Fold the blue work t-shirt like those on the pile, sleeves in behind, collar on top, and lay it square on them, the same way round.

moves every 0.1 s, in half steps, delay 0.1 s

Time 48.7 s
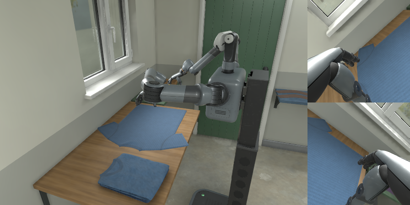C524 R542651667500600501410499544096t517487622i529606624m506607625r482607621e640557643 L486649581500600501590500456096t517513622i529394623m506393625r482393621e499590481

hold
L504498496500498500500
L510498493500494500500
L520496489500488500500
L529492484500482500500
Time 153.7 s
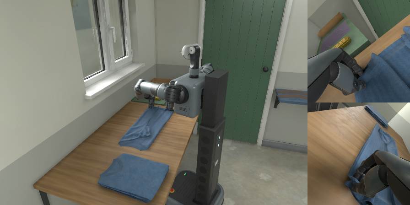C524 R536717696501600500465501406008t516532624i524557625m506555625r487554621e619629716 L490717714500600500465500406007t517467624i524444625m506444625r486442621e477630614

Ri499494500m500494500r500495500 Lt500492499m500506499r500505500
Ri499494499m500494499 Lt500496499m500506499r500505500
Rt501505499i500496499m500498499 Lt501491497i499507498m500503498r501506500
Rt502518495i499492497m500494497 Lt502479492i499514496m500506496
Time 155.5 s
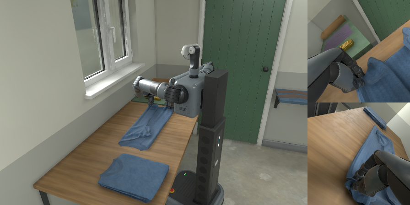C524 R535710694500600501465501406001t516535624i524552625m506552627r487548621e620625715 L489709712500600502465502406000t515462624i524447625m506446626r487452621e474623611

R487452468 L487452468501500499500
R486456464501500499500 L486456464504500499500
R486458461501500499500 L486458461
R485460457503500500500 L486460458501500499500e475474452
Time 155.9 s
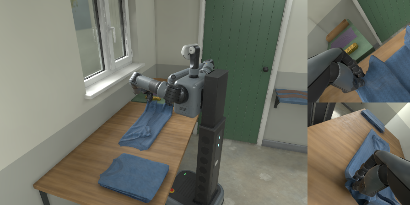C524 R533699688501600502465503406001t516535624i524552625m506552627r487547621e620620715 L486698706501600504466504406000t515462624i524447625m506446626r487452621e468613603

R483464455 L483462455501500499500e475478449
R483466455501500499500 L482468454501500499500e479476451
R482468454 L483468453501502499500e482474448
R482472451 L482472451501502499500e484478447
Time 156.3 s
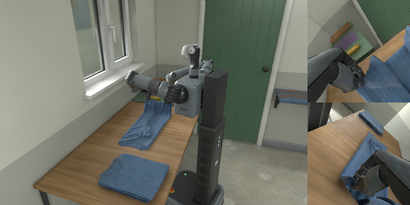C524 R529691678502600504465505406001t516535624i524552625m506552627r487547621e618619716 L483690696502600506466506406000t515462624i524447625m506446626r487452621e463607592

R484474450 L482474451501500499500
R486480458500498500500e481546509 L486482461
R489488464501494499500e483616505 L490486474500500497500
R491492476500498500500e484684482 L492490480
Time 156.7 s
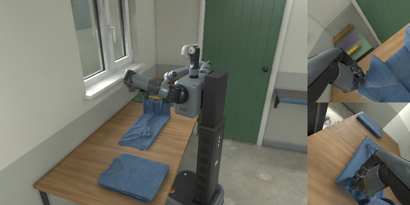C524 R525685668502600505466505406001t516535624i524552625m506552627r487547621e613624718 L479685686502600508465508407000t515462624i524447625m506445626r487452621e460602581

R492492486501502501500e476710454 L494494481500500500500
R493492493501504501500e466694428 L494494484
Re471618442
R499498499501502499500
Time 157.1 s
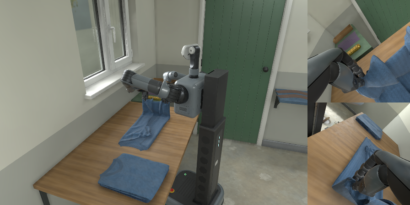C524 R524683664502600505466505406001t516535624i524552625m506552627r487547621e608665709 L478683682503600508465508407000t515462624i524447625m506445626r487452621e459602576

L500500500
hold
hold
hold
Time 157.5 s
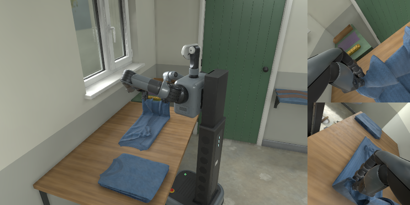C524 R524683664502600505465506407001t516535624i524552625m506552627r487547621e606670706 L478683682503600508465508407000t515462624i524447625m506445626r487452621e459601576

hold
hold
hold
R499498493500500497500 L498496491
